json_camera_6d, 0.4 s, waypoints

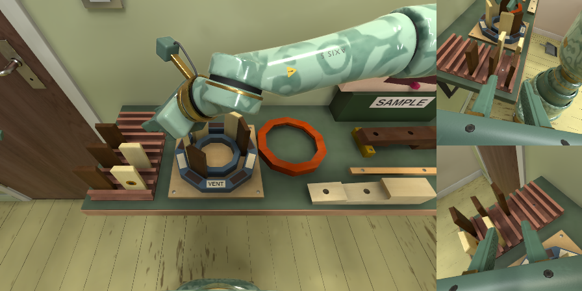R -126 -53 403, -71 12 69, 39 -75 54, 34. L -392 -2 340, 83 23 50, 13 80 -58, 34. Base. Head 0 54. Camera 473, 0 -59 -81
{"right": {"position": [-0.126, -0.053, 0.403], "rotation": [-0.578, -0.655, -0.487, 0.393, -0.746, 0.537], "gripper": 0.034}, "left": {"position": [-0.392, -0.002, 0.340], "rotation": [0.541, -0.549, -0.638, 0.127, 0.803, -0.583], "gripper": 0.034}, "base": [0.000, 0.000, 0.000], "head": [-0.002, 0.943]}

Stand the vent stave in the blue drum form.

{"right": {"position": [-0.190, 0.026, 0.378], "rotation": [-0.574, -0.471, -0.670, -0.014, -0.813, 0.582], "gripper": 0.034}, "left": {"position": [-0.392, -0.002, 0.340], "rotation": [0.540, -0.549, -0.638, 0.127, 0.803, -0.583], "gripper": 0.034}, "base": [0.000, 0.000, 0.000], "head": [-0.002, 0.941]}
